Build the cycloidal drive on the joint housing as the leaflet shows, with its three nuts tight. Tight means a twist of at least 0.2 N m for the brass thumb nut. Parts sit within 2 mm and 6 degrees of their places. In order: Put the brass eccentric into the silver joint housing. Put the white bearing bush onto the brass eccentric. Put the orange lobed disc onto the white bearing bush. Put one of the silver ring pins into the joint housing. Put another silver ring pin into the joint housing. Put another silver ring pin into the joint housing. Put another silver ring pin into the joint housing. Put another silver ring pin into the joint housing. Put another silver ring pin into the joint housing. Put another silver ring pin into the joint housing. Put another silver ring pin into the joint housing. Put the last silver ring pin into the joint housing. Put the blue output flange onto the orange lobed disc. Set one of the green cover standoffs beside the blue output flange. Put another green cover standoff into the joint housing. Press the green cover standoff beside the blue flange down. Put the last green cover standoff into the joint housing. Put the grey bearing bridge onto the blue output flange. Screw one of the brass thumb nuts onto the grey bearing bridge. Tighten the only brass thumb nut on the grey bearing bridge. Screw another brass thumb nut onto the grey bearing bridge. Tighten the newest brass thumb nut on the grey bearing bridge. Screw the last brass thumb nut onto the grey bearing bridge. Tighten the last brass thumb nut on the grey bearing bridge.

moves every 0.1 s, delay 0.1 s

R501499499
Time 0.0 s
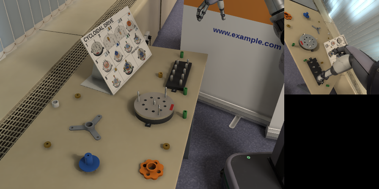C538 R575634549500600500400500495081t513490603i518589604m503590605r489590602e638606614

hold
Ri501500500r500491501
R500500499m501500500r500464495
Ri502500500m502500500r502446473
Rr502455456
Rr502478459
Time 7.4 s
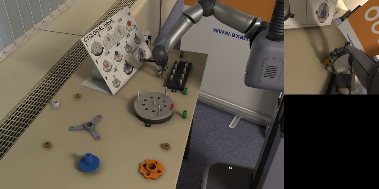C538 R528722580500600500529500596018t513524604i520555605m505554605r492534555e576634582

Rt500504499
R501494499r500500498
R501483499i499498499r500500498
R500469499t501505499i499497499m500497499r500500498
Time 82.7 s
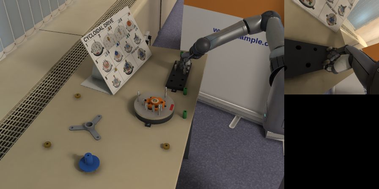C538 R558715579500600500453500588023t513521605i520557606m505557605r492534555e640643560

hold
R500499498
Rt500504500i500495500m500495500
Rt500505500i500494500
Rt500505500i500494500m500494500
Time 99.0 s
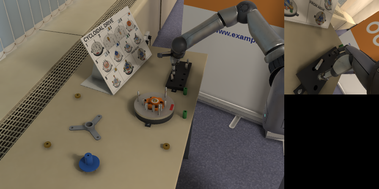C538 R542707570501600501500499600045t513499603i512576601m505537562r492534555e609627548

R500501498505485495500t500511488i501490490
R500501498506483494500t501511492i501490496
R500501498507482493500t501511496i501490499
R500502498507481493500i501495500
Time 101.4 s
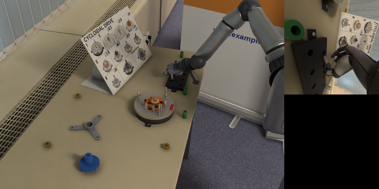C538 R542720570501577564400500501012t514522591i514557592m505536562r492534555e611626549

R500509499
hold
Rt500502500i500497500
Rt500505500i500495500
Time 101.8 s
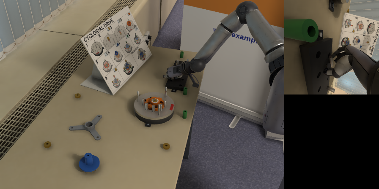C538 R542722570500577564400500501012t514522591i514557592m505536562r492534555e610628549

hold
Ri501495500
Ri501495500
Ri501495500
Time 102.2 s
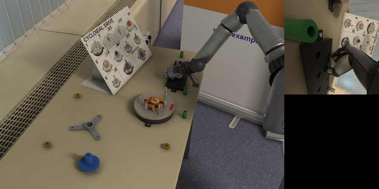C538 R542722570500577564400500501004t514527591i515552592m505536562r492534555e610628549

Rt500501500i500495500
Rt501502500i500499500
Rt501499500
Rt501501498i501497498
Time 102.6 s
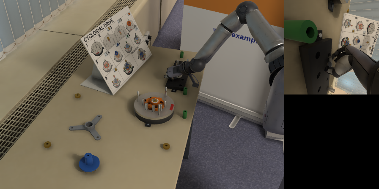C538 R542722570500577564400500501003t514528591i515550592m505536562r492534555e610628549

R501498499t501503498i501495498m500500497r500500498
R501496499
R500493499t500503499i500497499r500500497
R500491499t500502500m500500497
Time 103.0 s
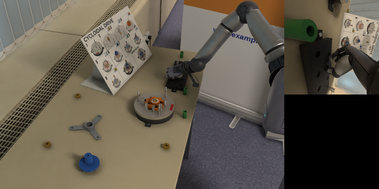C538 R542722570501577564400500501002t515527590i516548591m505536559r492534553e611627549

R500489499i500498499r500500498
R500485499r500501498
R500481499t500502499
R498480498497502502500
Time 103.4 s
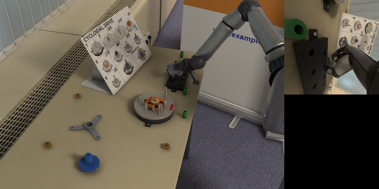C538 R542717570500577564400500501003t515527591i515548591m505536557r492534551e612623547

R495481497494504504500
R492486496490506506500e510497503
R490489495487508508500
R489492494485509509500
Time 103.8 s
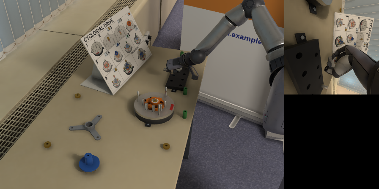C538 R540712569499583555400494507003t515527590i515548591m505536557r492535551e615621548

R489493494484509510500
R488495493483510510500
R488496493482510511500
R487497493481511511500
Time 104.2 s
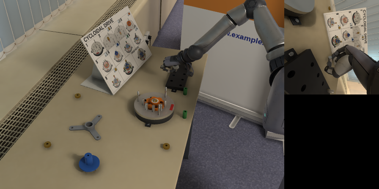C538 R535710566494593537404485522003t515527590i515548591m505536557r492535551e617624550

R487497493481511512500
R487498493480511512500
R487498493480512512500
R487499493480512512500
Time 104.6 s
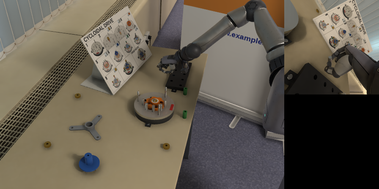C538 R530710563484598515411479540003t515527590i515548591m505536557r492535551e619628553

R486499492480512512500e507522511
R486499493480512512500
R487500493480511512500t500503499
R487500493480511512500t500504499i501497499
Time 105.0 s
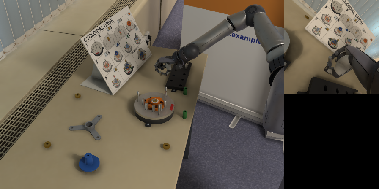C538 R525710560470595494421479558003t515527590i515548591m505536557r492535551e621636557

R487501492480511512500t500504498m500501499r500500499
R488501492481511512500
R488501492481511512500i500496498
R489502492482511511500t500504498m500500499r500501499
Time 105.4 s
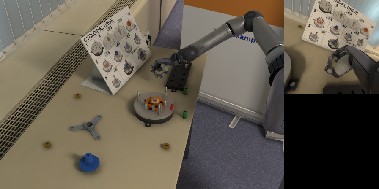C538 R519710557455586476433484572002t515528590i516548592m505537556r492535550e622643559

R489503493482510511500t500504499
R489503493484510510500i501496499
R490504493484509509500t501502499i501497499
R491506493486508509500m500500501r500499501
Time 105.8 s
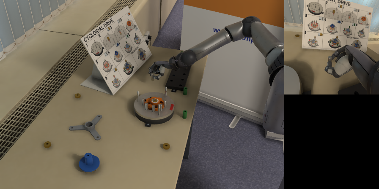C538 R515711555441573466444493583002t514528590i516548592m505537555r492536549e621650560

R492509494487508508500
R495513496491506506500t500503499
R497517497
R499514498
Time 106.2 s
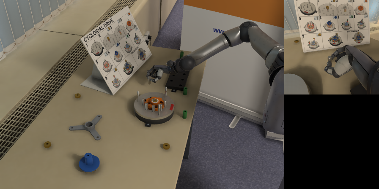C538 R512716553433564462451500587002t514528590i516548592m505537556r492535550e620656560

hold
R501501499
hold
hold
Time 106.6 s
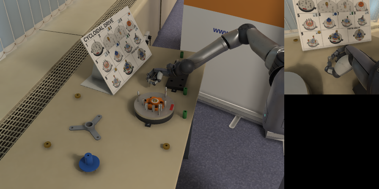C538 R512718553433564462451500587002t514528590i516548592m505537556r492535550e619657560

R499502499502500497500
R498505498503500494500
R498506498
R500506498
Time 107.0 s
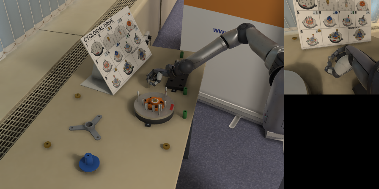C538 R512719553436568464451500587002t514528590i516548592m505537556r492535550e617655559

R501505499
R501503499
R500502499
hold
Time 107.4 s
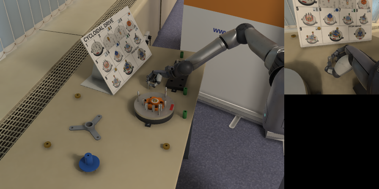C538 R512721553436568464451500587002t514528590i516548592m505537556r492535550e616656559

hold
Rt501502499i500498499r500500501
Rt500501500i500499500r500500501
Rt500499500i500501500r500500499
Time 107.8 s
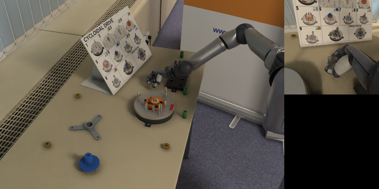C538 R512722553436568464451500587003t515528590i516548592m505537556r492535551e616656559

Rt500498500i500502500r500500499
Rt500496500i500504499
Rt500495500i500505500
Rt500494500i499508500m500500503r500500503
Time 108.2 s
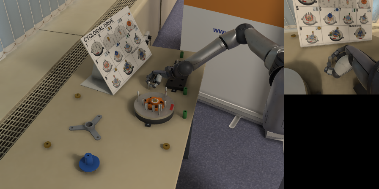C538 R512721553436568464451500587008t514524590i516552592m505537556r492535550e616656559

Rt500497500m500499504r500499504
Rm500500504r500499505
Rm500500503
R500498499m500500502
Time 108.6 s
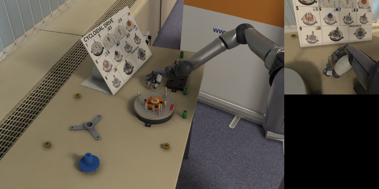C538 R512721553436568464451500587014t514521590i515558592m505537561r492533554e616656559

R501492499
R500484499501500499500m500500501
R500476499502500496500
R500473498504500493500e498475497
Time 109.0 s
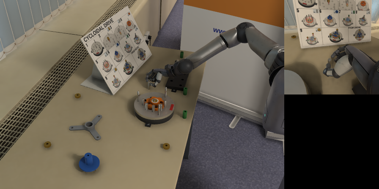C538 R512717553437569464451500587014t514521590i515558592m505537562r492534555e617653559

R500476497507500488500e493471494
R500483498509500484500e486470490
R499487498511500481500e480469486
R499490498511500480500
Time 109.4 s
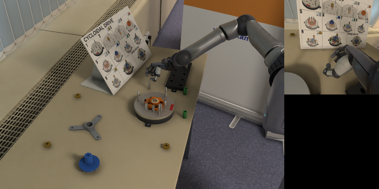C538 R512711553451582472451500587014t514521590i515558592m505537562r492534555e613643556

R499492498512500480500
R499494497512500480500
R499495498511500480500
R499495497511500480500
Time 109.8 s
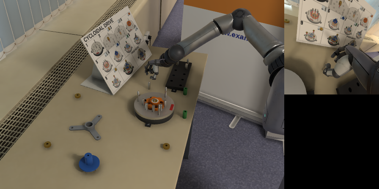C538 R513709553473595485451500587014t514521590i515558592m505537562r492534555e604634549

R499495498510500482500
R499496497509500484500
R500497497508500486500
R500497497507500488500
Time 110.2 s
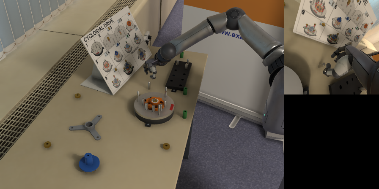C538 R513708553493600496451500587014t514521590i515558592m505537562r492534555e596632542

R500498498504500492500
hold
hold
hold
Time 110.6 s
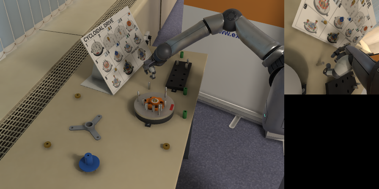C538 R513708553500600499451501587014t514521590i515558592m505537562r492534555e593632540

hold
Ri499500500
Rt500498503i499503504m500500503
Rt500490510i500513511m499504519
Rt500480514i501524513m499524537
Rt499473510i503525508m500544538
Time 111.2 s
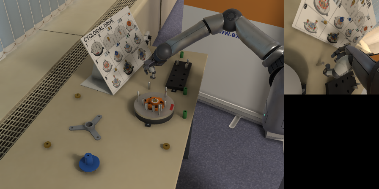C538 R513708553500600499451501587023t514516597i514566600m504537573r492534555e593632540

Rt499477504i504515502m501545525
Rt498487499i504507499m501529509
Rt499494499i504503499m501517501
hold
